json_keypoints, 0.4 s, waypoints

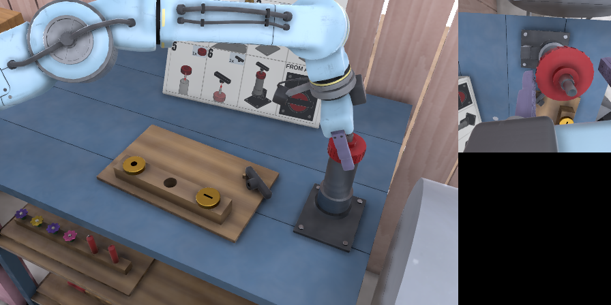R 815 -199 1011, 28 -25 -93, -64 -77 1, 70. Camera 385 -581 1483, 34 63 -69, 87 -48 -1
{"arm": {"points": [780.9, -169.0, 1122.0, 843.6, -164.3, 1010.3, 786.2, -234.0, 1011.6]}}

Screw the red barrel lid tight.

{"arm": {"points": [748.9, -182.2, 1119.9, 804.3, -144.7, 1010.6, 792.3, -234.2, 1011.0]}}
